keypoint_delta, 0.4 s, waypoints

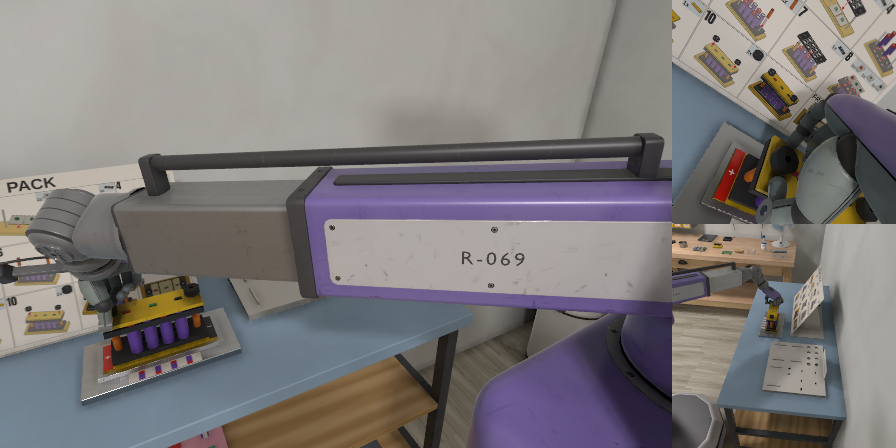R -348 396 509, 2 100 -1, -35 1 94, 15, tips 17 23 104, 17 73 106, 6 35 84, -8 29 74, -18 31 65. Base. Camera 1317, 0 42 91, 100 0 0

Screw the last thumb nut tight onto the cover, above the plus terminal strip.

R500500502523499522471499479t500500500i500500500m500502503r500502504l500500504 B500500500
